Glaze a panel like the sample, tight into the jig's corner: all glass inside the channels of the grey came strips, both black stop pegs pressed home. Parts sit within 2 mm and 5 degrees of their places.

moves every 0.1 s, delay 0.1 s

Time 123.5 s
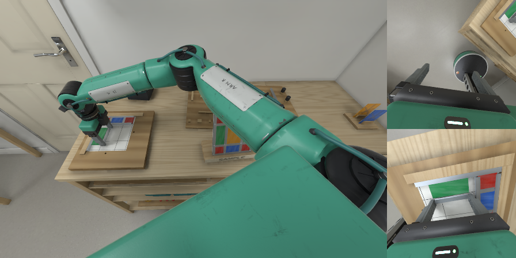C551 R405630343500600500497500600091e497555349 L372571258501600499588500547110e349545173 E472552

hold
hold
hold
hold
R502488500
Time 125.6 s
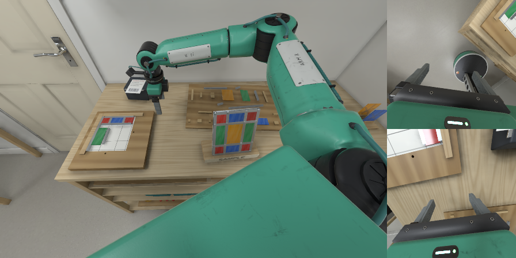C551 R468613375500600500499500600087e562542364 L372571257501600499588500547110e348545173 E472552

R552499526
R552499526e540501492
R552500525500501500500e539500490
R552499525
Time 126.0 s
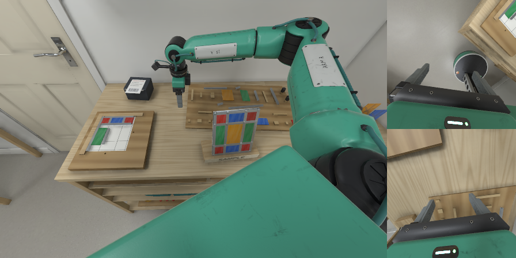C552 R486613385500600500499500600087e576543362 L372571257501600499588500547110e348545173 E472552

R553500525500501499500
R553499525
R552499525
R552500525500501500500
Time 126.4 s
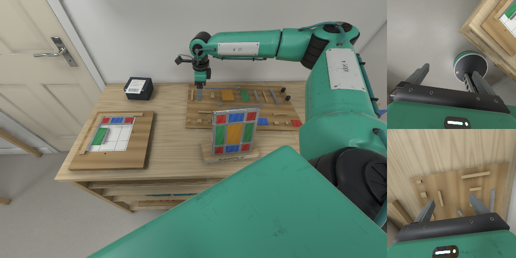C552 R507613396500600500500500600087e592544357 L372571257501600499588500547110e348545173 E472552

R552502525e525503487
R551506524e522504488
R549510523e516505491
R542513520
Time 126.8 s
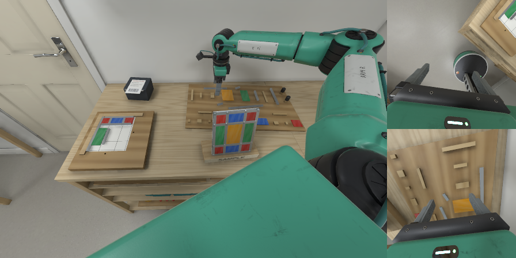C551 R529614406500600500501500600087e604547351 L372572257501600499588500547110e348545173 E472552

R534512517
R524509511500501499500
R515506506
R507502502
